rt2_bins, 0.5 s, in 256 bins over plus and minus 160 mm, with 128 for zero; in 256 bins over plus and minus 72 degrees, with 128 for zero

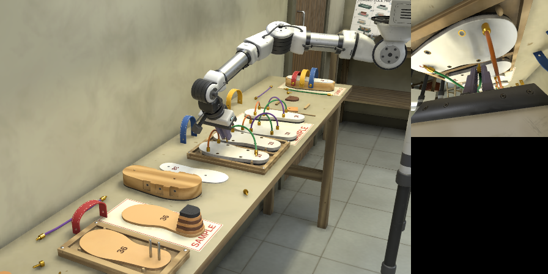R 680 313 70, -7 -56 -83, 99 -13 0, 11. Base. Camera 74 1677 659, 42 -83 -37, -89 -45 0

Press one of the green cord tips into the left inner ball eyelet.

0 128 125 117 128 127 128 255 128 128 128
